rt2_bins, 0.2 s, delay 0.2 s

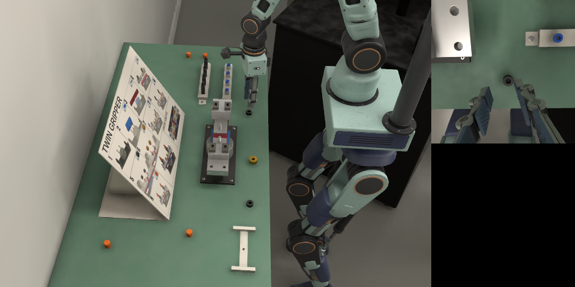R 321 -61 76, 0 2 -100, 25 -97 -2, 36. Base. Camera 360 1154 1144, 4 -69 -73, -100 -7 1

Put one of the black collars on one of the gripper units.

0 128 128 127 128 128 128 188 128 128 128
